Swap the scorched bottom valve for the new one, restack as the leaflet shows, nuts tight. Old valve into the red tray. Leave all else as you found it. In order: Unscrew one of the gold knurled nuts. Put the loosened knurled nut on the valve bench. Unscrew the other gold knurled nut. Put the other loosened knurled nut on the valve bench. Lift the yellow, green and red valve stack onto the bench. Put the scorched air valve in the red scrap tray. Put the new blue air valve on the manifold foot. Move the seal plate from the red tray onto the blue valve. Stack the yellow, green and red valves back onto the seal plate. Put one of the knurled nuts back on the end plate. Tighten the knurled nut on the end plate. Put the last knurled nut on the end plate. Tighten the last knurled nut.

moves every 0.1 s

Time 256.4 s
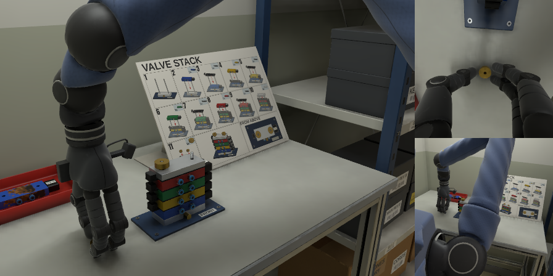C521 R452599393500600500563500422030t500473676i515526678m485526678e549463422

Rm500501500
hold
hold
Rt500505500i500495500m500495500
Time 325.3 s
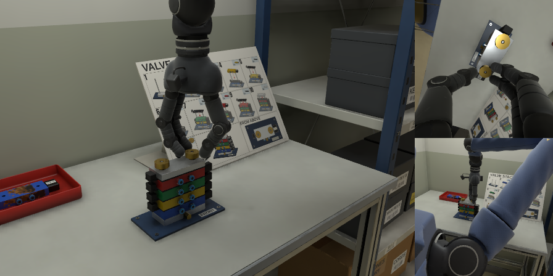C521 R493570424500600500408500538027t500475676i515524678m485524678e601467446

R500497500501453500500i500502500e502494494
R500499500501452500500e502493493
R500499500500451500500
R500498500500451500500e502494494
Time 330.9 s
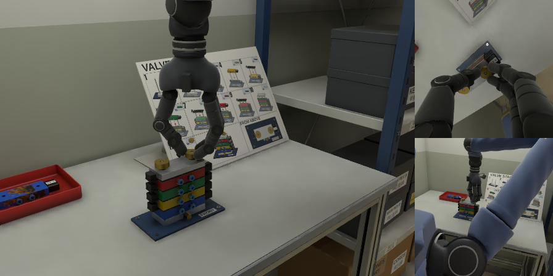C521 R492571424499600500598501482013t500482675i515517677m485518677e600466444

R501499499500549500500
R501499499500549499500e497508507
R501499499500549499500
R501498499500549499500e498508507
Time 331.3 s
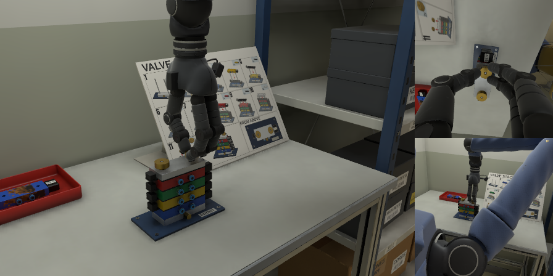C521 R492571425500600500561500421013t500482675i515517677m485518677e599469447

R501499499500549500500
R501499498500550500500e500508507
R501499498499549500500
R501498498499549500500e499507506
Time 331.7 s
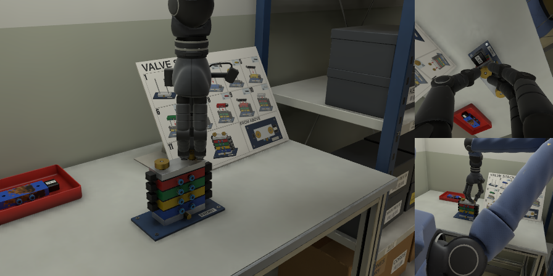C521 R493571425500600500492500400013t500483675i515517677m485518677e599472449

R501499498499549500500
R501499497500549500500e499507506
R500499498499548500500e501495496
R500498497499546500500e502493494
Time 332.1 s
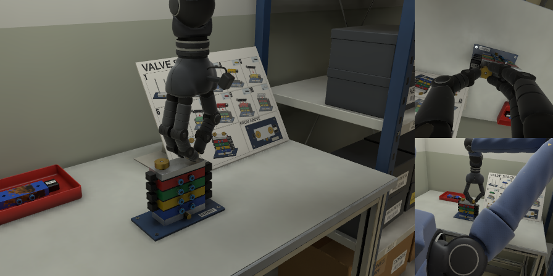C521 R493571425500600500429500430012t500483675i515517677m485518677e599472450

R500498497500546500500
R500500498500547500500e499507506
R500503499499549500500t500519490i500483492m500480491
R500503499499550500500e500510508
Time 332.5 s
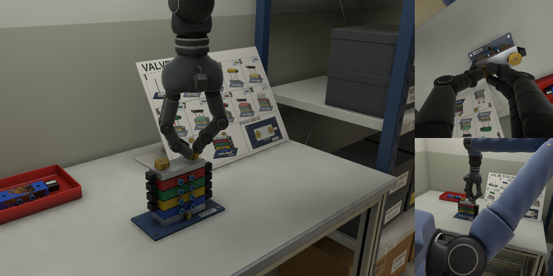C521 R493570424500600500400500493002t500491672i515514676m485516676e599473450

R500503499500548500500t500521489i500482492m500479491e502499498
R500503499500547500500e504494495
R500503499500544501500e504496497
R500503499500537501500e504493495
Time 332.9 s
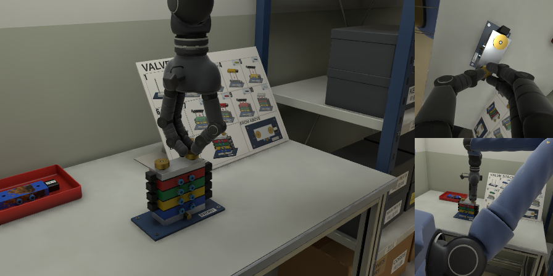C521 R493570424500600500417500555001t500491672i515513676m485516677e599471448

R500503499500527500500e503494495
R501503499500514500500
hold
hold
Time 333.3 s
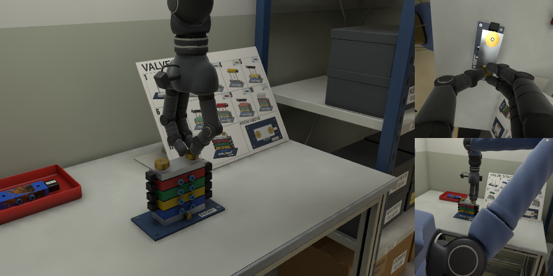C521 R493570423500600500428500569002t500491672i515514676m485516677e600468446

Rm500479490
Rt500514492i500487494m500484493
Rt500498500i500500499m500497498
Rt500484504i500511502m500509501
Rt500480505i500514502m500511502
R501503499t500477506i500515503m500512502
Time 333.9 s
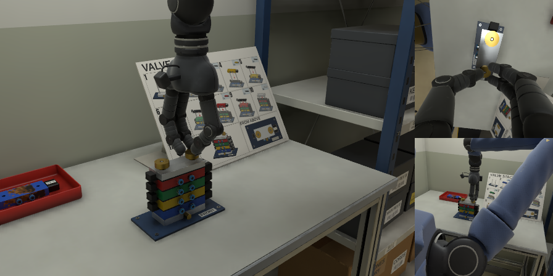C521 R493570424500600500428500569012t500487672i515521677m485522677e600468446

Rt500476506i500507501m500506501
Rt500492502i500502500m500502500
Rt500502500i500499500
Rt500505499
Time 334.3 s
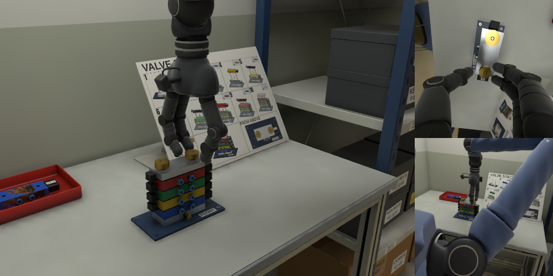C521 R493571424500600500428500569038t500467677i515528678m485528678e600469447

R500498499t500504499
R500497499
hold
R500497498t500501500
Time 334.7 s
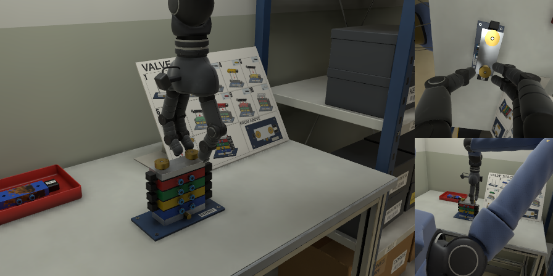C521 R493570424500600500428500569034t500471677i515527678m485528678e600469446

hold
hold
hold
R500491499t500493500i500507500m500506500
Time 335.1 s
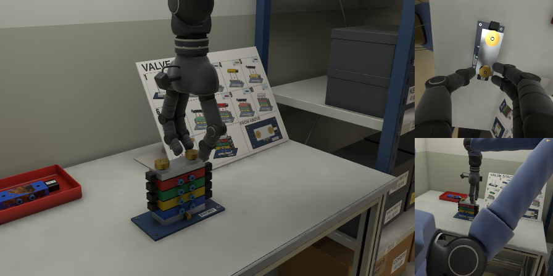C521 R493570424500600500428500569034t500471677i515527678m485528678e600468446

R501483498t500487500i500514500m500513500
R503481495501496500500t500488500
R505483493501492500500i500508500
R507484490500488500500e508492492
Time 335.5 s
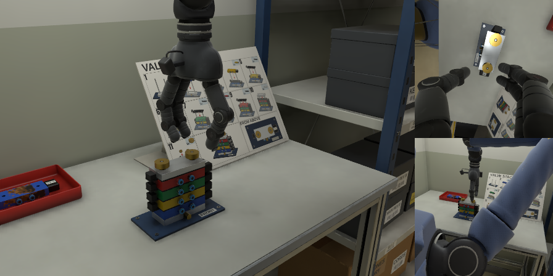C521 R494563422500600500423500563059t500459677i515540678m485540678e602466444

R509483487500484500500e510490491
R510481485500482500500e511490491
R511481485500481500500e511492491
R510482486500482499500e510493492
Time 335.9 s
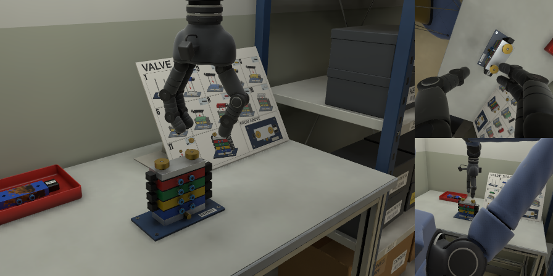C521 R499555416500600500408499540060t500458677i515540678m485540678e607461439

R509484487500484499500e509493492
R507487489500488500500
R506490491500492500500
R504494495
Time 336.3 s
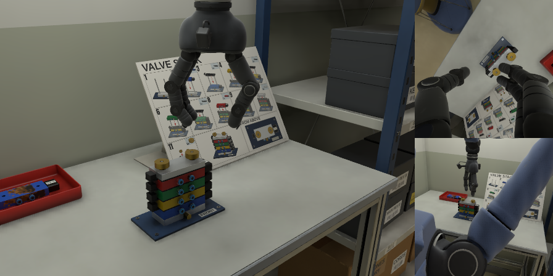C521 R502550413499600500403499525060t500458677i515540678m485540678e611458436

hold
hold
hold
hold
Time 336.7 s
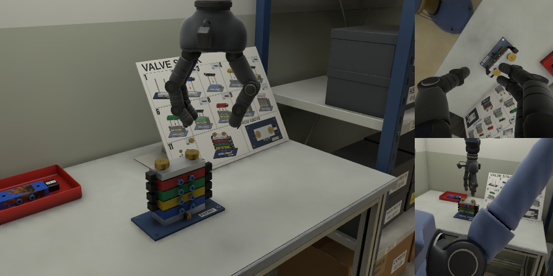C521 R502550413500600500403500525060t500458677i515540678m485540678e611458436

hold
hold
hold
hold
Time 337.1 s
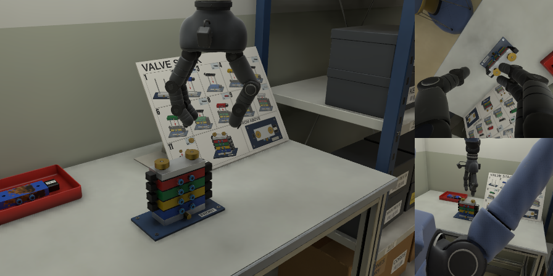C521 R502550413500600500403500526060t500458677i515540678m485540678e611458436

hold
hold
hold
hold
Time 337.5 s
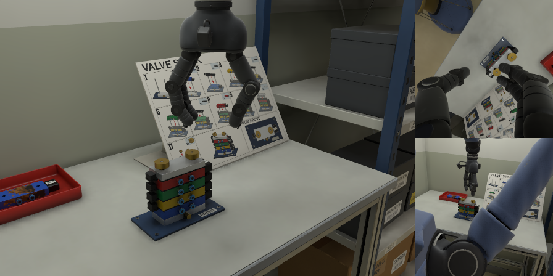C521 R502550413500600500403500526060t500458677i515540678m485540678e611458436

done
